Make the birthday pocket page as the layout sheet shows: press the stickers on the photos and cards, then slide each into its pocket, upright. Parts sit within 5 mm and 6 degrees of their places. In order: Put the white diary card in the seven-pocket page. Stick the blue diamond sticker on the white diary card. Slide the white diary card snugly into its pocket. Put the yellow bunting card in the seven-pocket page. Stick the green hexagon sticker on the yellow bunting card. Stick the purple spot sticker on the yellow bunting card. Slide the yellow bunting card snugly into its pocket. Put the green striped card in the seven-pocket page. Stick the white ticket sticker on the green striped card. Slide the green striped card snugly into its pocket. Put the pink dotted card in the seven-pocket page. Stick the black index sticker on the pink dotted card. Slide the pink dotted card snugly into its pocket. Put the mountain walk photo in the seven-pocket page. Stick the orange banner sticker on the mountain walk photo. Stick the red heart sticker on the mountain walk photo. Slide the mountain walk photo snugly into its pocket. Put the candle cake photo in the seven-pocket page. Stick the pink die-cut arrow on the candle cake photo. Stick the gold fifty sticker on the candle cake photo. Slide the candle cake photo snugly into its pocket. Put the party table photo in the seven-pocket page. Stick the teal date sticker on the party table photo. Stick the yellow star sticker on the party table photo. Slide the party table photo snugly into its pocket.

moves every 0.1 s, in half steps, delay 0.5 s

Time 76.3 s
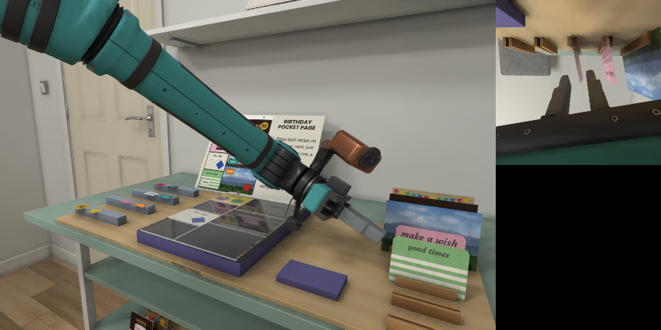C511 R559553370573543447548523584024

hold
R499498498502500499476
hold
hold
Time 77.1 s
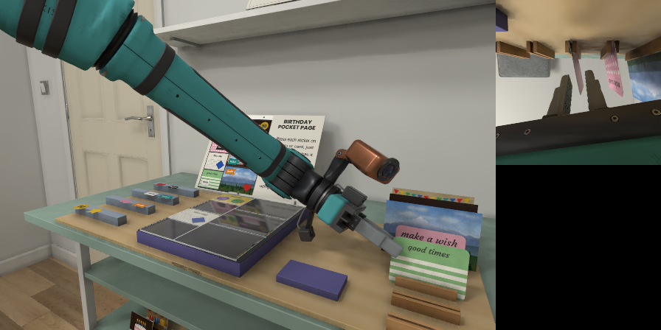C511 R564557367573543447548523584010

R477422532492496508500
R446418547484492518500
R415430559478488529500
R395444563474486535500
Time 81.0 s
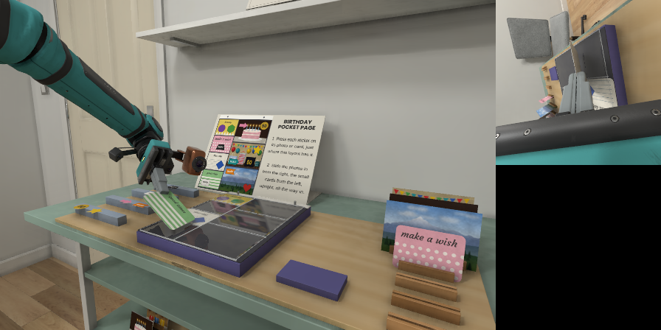C511 R454548414543553427449581529000

R489548505506500508500
R492542501
R497534499503500507511
R500528496
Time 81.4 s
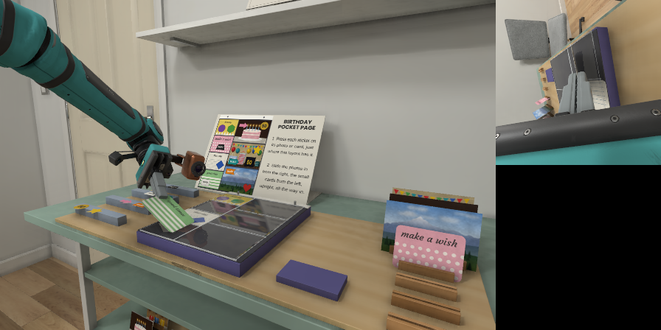C511 R452551415541554426447580529001

R503522497502500504506
R501514497
R501510497
R501506497
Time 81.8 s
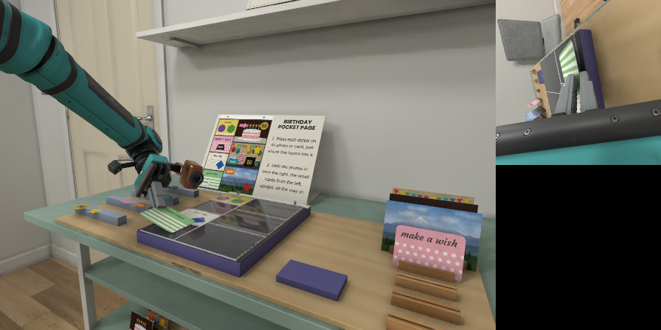C511 R451558416540556427445578530007

hold
hold
hold
hold
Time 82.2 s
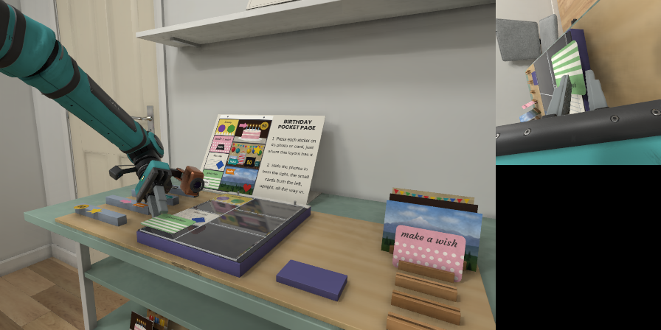C511 R451562416539557427444577531022

R487486515504502500500
R474474531511506500500
R468468538522512499500
R470470537532520499500
R477476532541524499500
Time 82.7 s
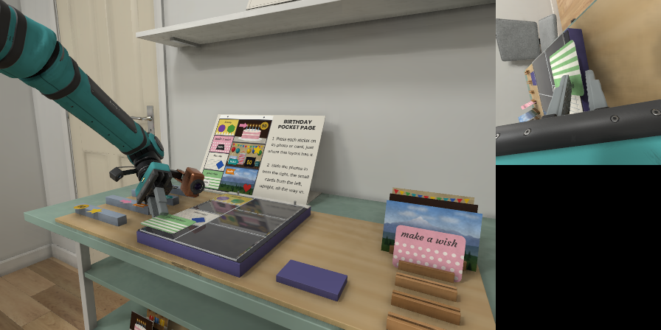C511 R451562415538557427444577531022

R481476530545528498500
R481478530548528499500
R481476532548528499497
R481476532548528499497
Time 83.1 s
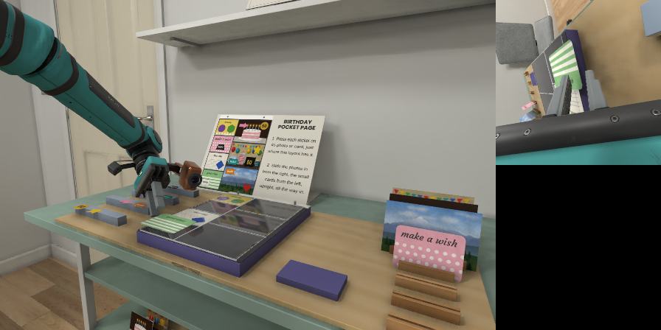C511 R448560420536561430445575537022

R483476531547528497500
R482482534547528497500
R483486536547528497500
R480494539548528499500
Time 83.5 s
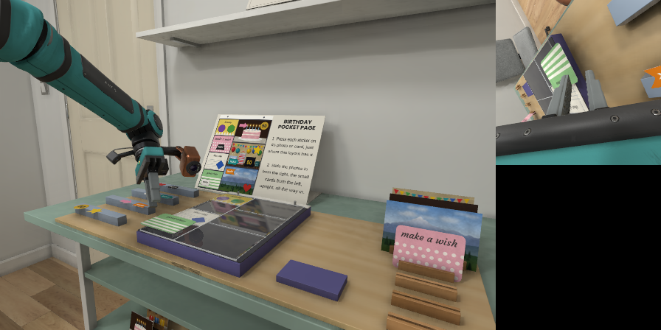C511 R444556425527576441453564561022

R481500541548526499500
R479504542549526498500
R479506542549526498500
R480506544549528498500
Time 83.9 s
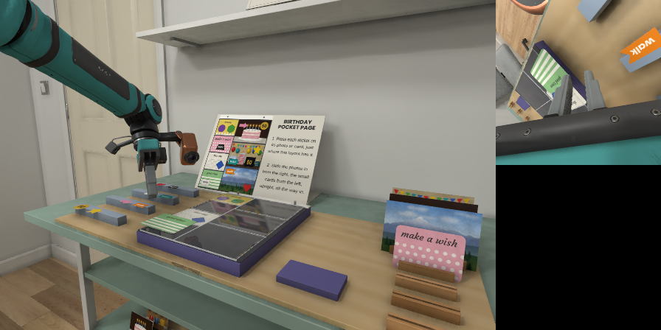C511 R442553430521588458464547581019

R480504544548528499500
R480504544548528499500
R480502544548528499500
R482502543547528497500
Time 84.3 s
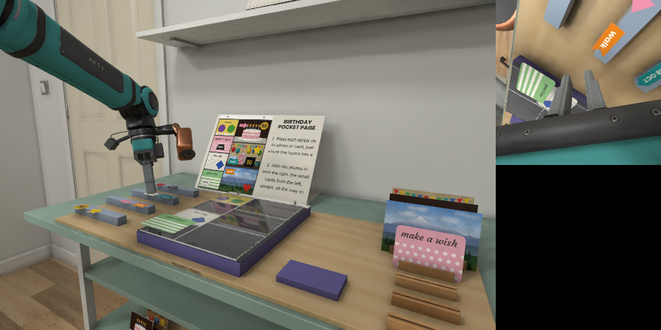C511 R439554436517596479477525594019

R482502543547528497500
R483502542547526497500
R483500542549526498500
R483500542549526498500
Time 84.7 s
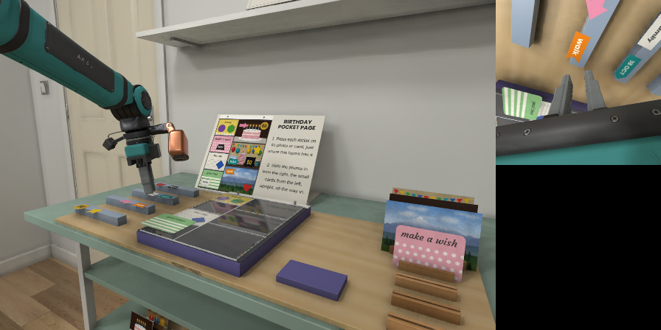C511 R436555443516599500491501600019

R482500543549526498500
R483498542548528499500
R483498540548528499500
R483498540548528499500
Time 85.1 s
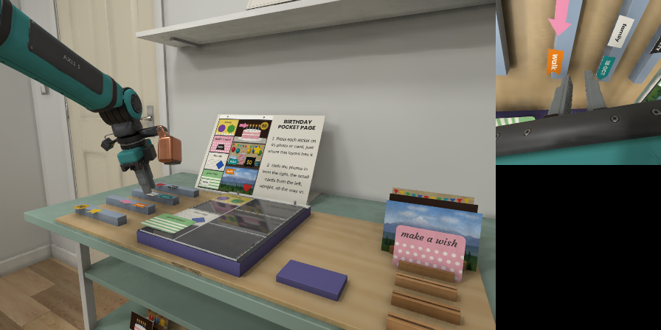C511 R433555450519596522506477597019

R485500539547526497500
R485502539547526497500
R485506535542524497500
R486520528534518498500
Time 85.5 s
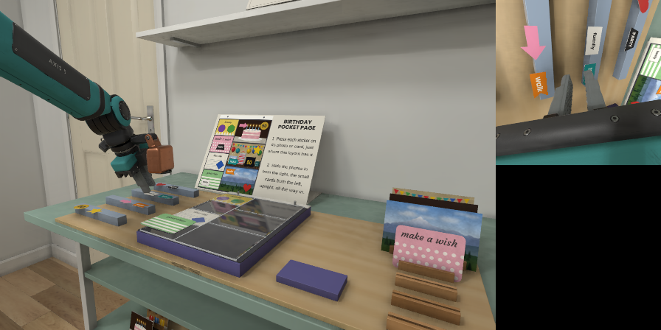C511 R431556457525587542519453586019

R489534516522510501500
R494530507513504501500
R498520501
hold
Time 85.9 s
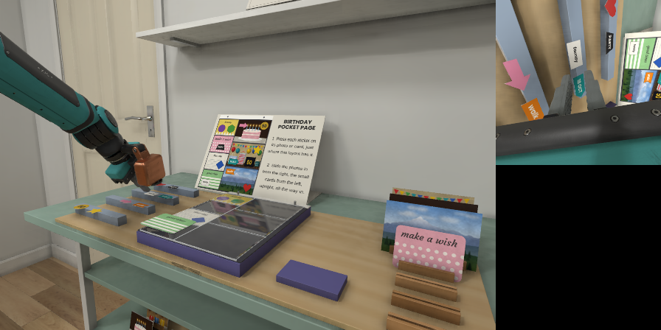C511 R428556463533575557530434569019

hold
hold
hold
R504504505
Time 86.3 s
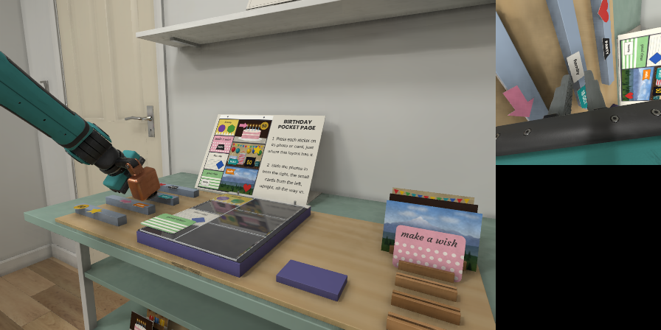C511 R427561466537567564534426559019

R507508510
R509512516
R509512516
R507502512
R506492508
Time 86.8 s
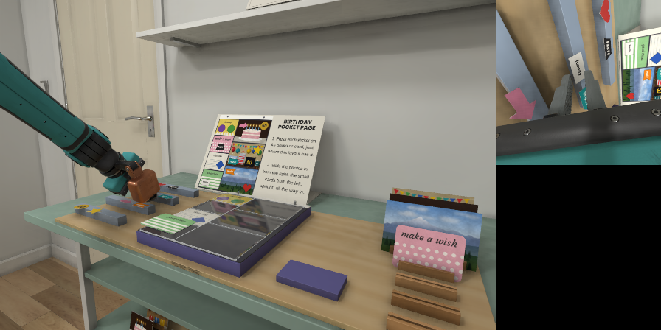C511 R427561466537567564534426558019

R504482505
R503478503500502500494
R504474505
R504472505502500499492
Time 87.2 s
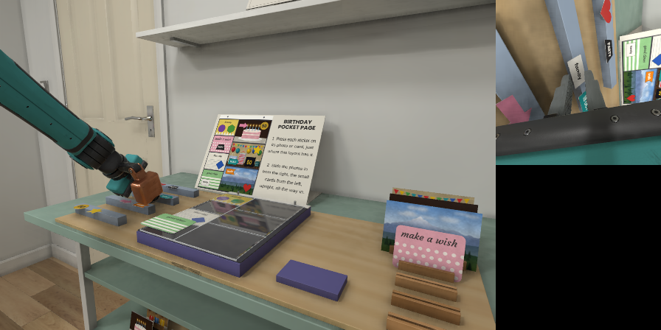C511 R428563468537567564533426558019

R502488499
R499498498
R498502495
R497502493
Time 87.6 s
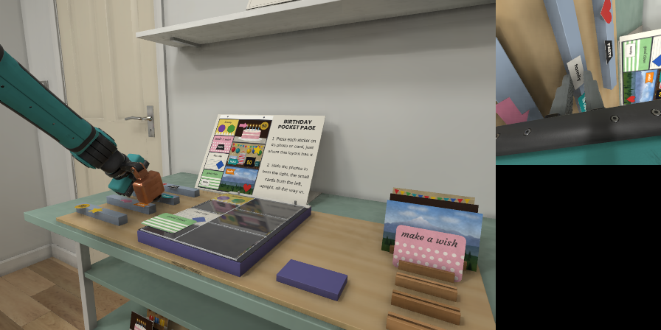C511 R429562470537567564534426558014

R498502495
R498500496500500500503
R499500498500500500503
R499498498500500500491
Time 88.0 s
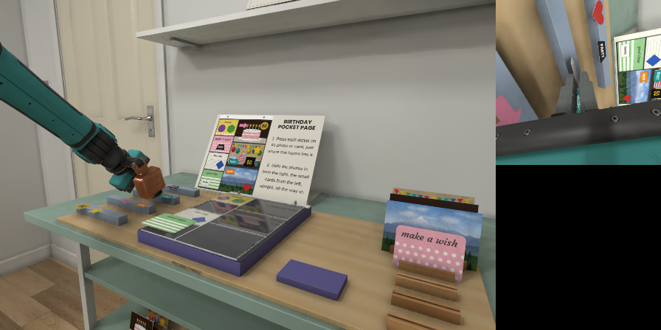C511 R429560470537567564533426558006

hold
R501494497
R501472497
R503446492
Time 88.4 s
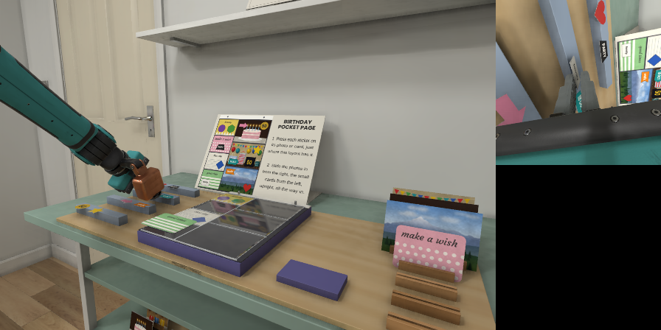C511 R429561469537567564534426558009

R514438461497500503500
R525446423493500505500
R538466387490500507500
R545482369488500507500
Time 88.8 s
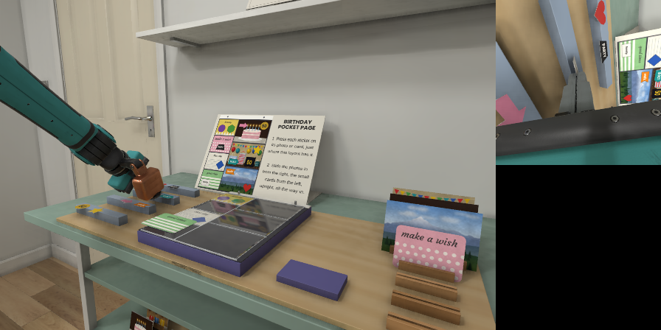C511 R429561469537567564534426558000

R548494359486500508500
R549500357486500508500
R549500357486500508500
R549500357485500506500
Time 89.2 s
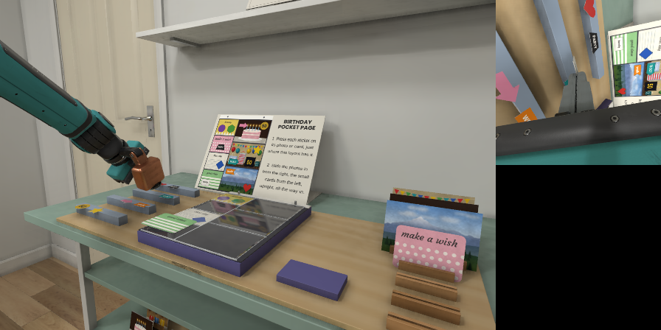C511 R431553463536569563535427559000

R549500357485500506500
R546502356485498506500
R546500360486500508500
R542504371488500507500
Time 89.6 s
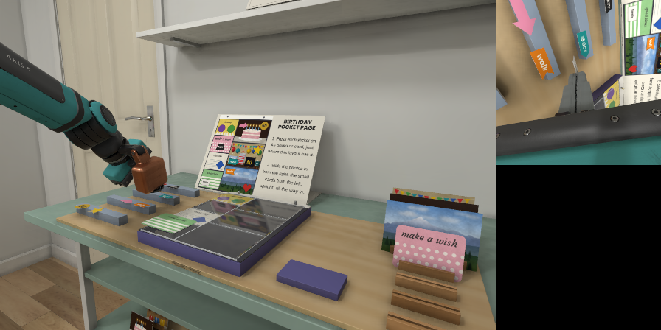C511 R438552442533574558537433564000

R533514401489500505500
R521524434493500503500
R513522464
hold
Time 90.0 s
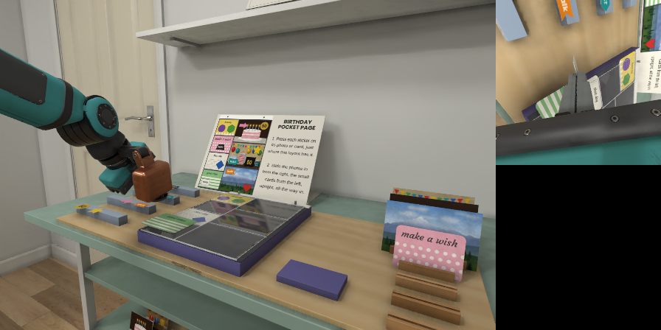C511 R446552421530579553539439569000

hold
hold
hold
R501504502
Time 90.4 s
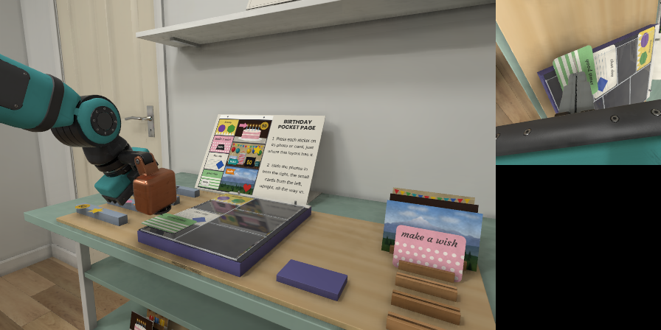C511 R451554406527583549541444572000

R503510503
R503512503
R503508501
R500504500
R499502498500502500514
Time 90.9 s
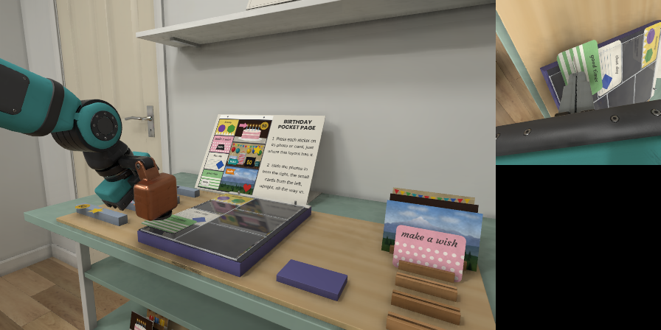C511 R452556405527583549541444572000

R499500498500502500512
hold
hold
R499498498498500501500
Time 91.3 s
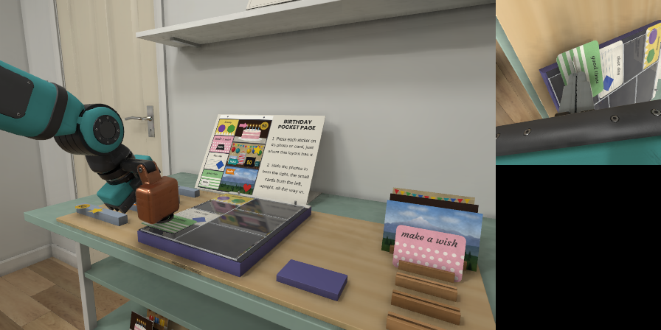C511 R452557405527583549541444572000

R499502498486500508500
R499506498472500516500
R499506498460500524500
R499506498455500526500
R499504498453498527500
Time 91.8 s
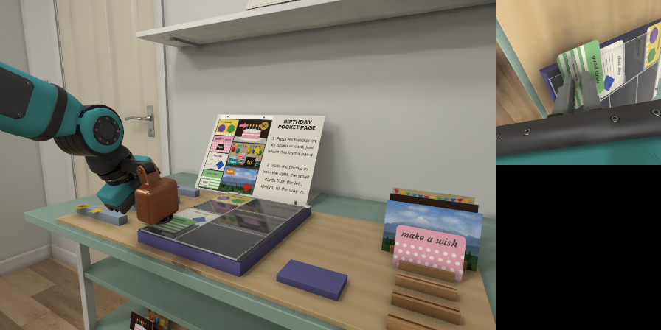C511 R452558405528583548542444572012

R499504498451498528500
R499502498451500528500
R499502498453500527500
R499500498466500521500
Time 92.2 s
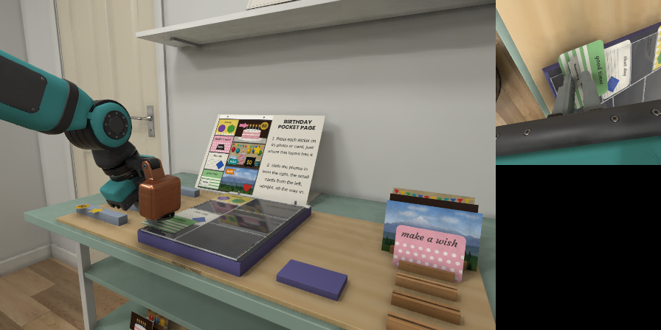C511 R452559405523589539545455577012

R499500498478500514500
R499498498490500507500
hold
hold
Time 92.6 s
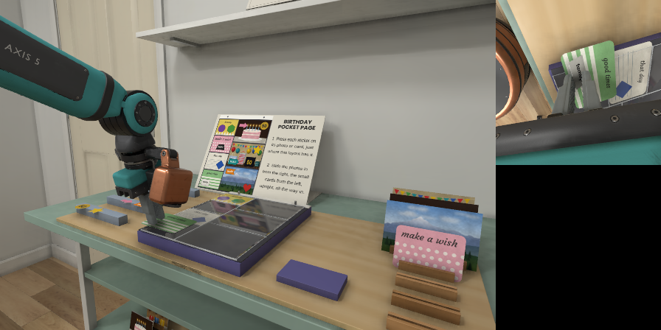C511 R452560405509598516549482585012

R499498498
R500498500500500500488
R503502503
R506506508
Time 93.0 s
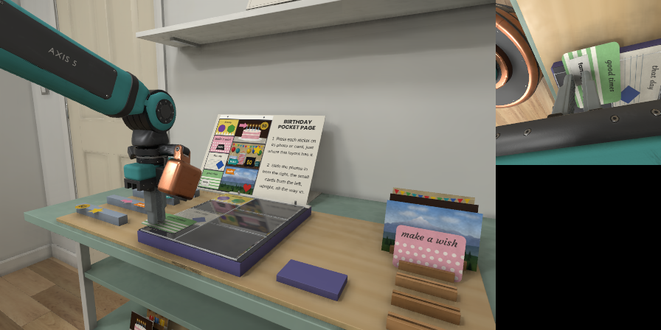C511 R452560405500600500550500587012

R506512508
R504516505
hold
hold
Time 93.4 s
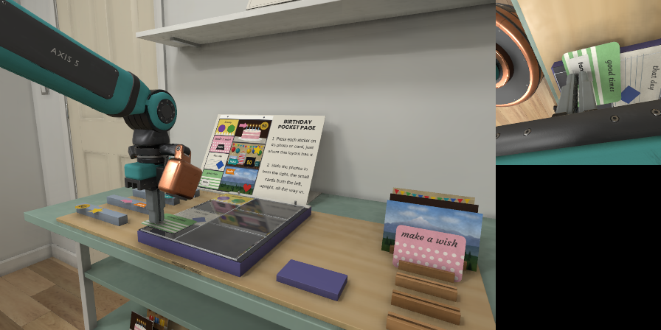C511 R452560405500600500550500587000

R500498500
R498490501
R487488506
R474490511
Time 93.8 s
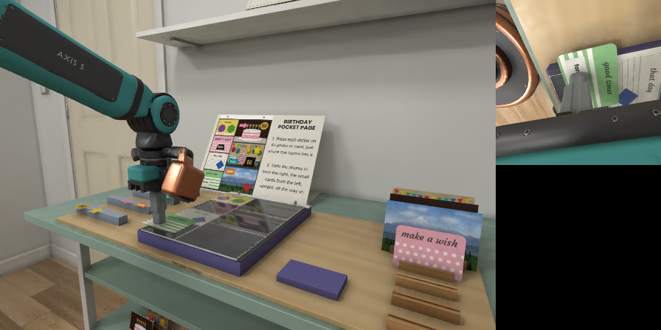C511 R453562406500600500550500587000

R474496511
R482504508
R493508503
R497510499
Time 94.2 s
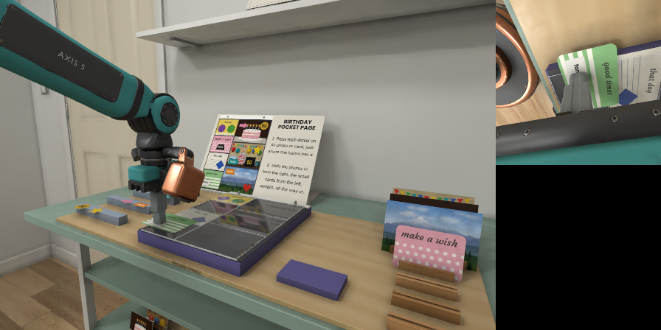C511 R453561407500600500550500587000

R499508498
hold
hold
R500490504
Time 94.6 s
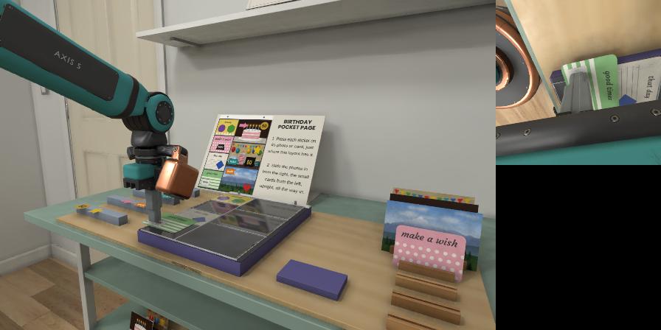C511 R450561408500600500550500587000

R498478512
R499476522
R499482527502500499540
R500490524502500499540
R500496515502500499540
R498496505500500500540
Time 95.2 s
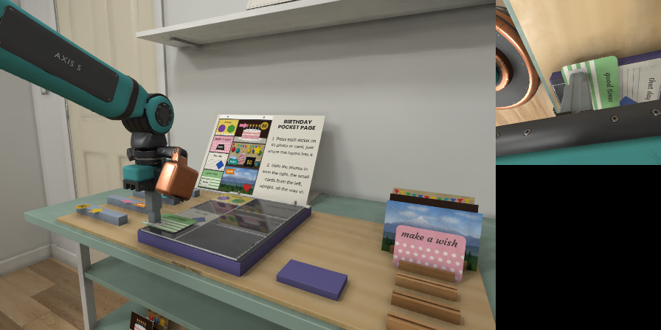C511 R450562408500600500550500587000

R498498501500500500540
R499498498500500500526
hold
R499498498
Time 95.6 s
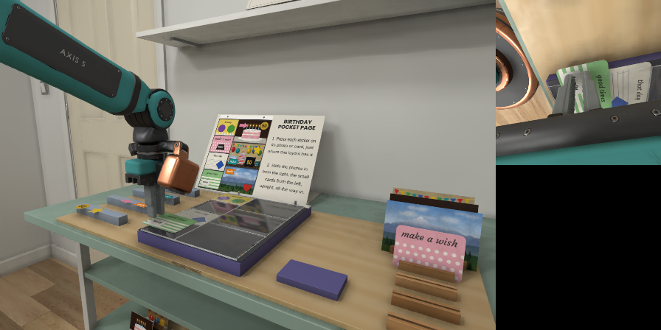C511 R450559412500600500550500587023

hold
hold
hold
R500512500
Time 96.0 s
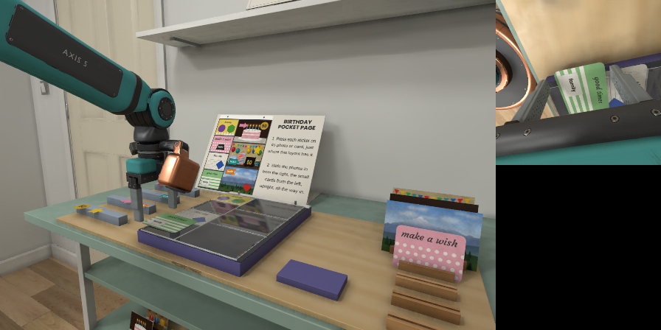C511 R450559413500600500550500587088

R501522502501500502500
R501524502
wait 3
R497498499500500500497
hold
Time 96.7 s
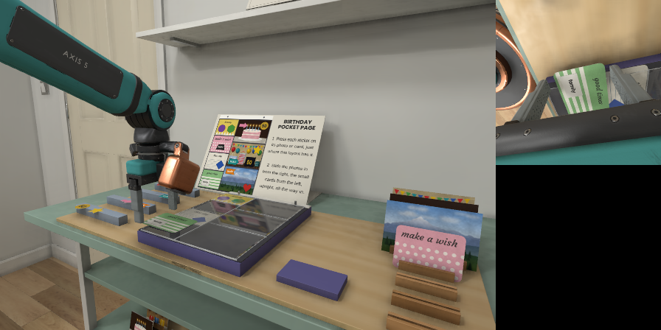C511 R450560413500600500550500587088

R499498498500500500497
hold
R499496498500500500497
hold
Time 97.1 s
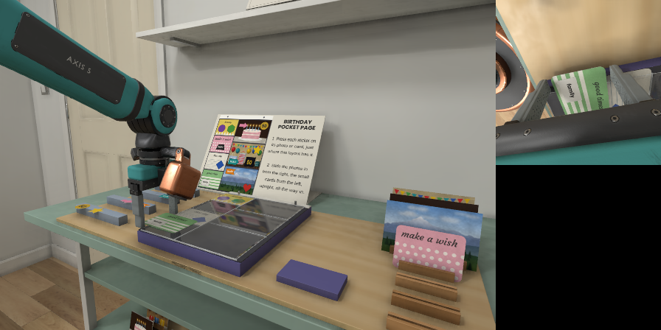C511 R450562413499600500550500587088

R499496498500500500497
R499498498
R499498498500500500497
hold
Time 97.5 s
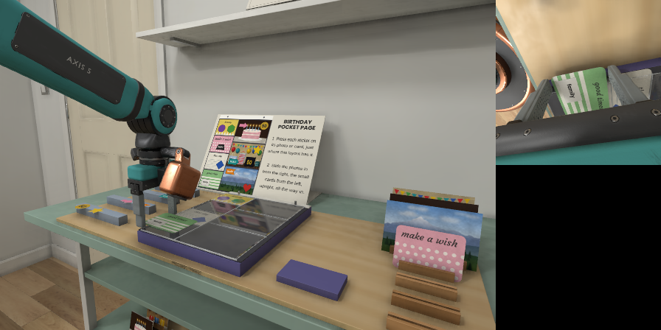C511 R450562413499600500550500587082

R499498498500500500497
hold
R497496499
R488484503
R475474507
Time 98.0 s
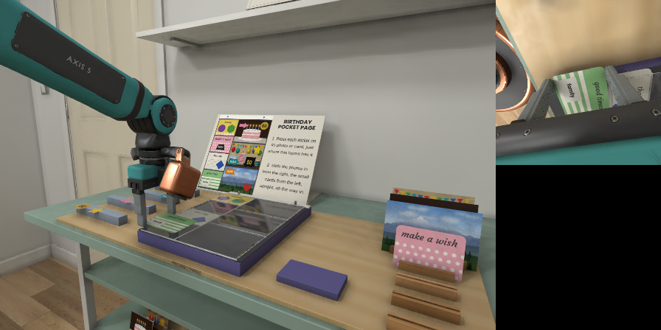C511 R450562413499600500550500587076

R446474517503500503500
R419482524504500505500
R404490531505500507500
R404496531503500507500
R426504521503500507500
R453510512
R477510503
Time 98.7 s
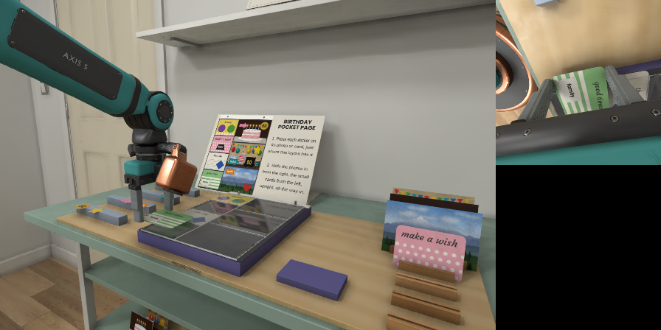C511 R447560414499600500550500587076

R489506500
hold
hold
hold
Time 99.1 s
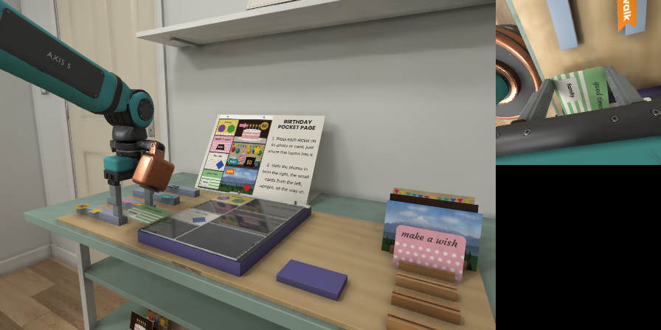C511 R433559419496600502550500587076

R499502498503500501500
R499506498503502501500
R501508497
R501508497
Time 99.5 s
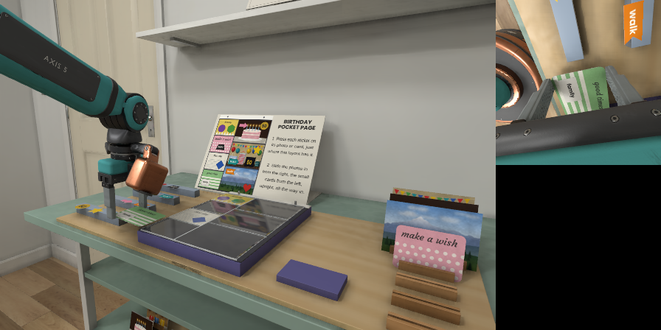C511 R430560420495600503550500587076

R505504496
R508502492
R513500490
R518500486499500498500
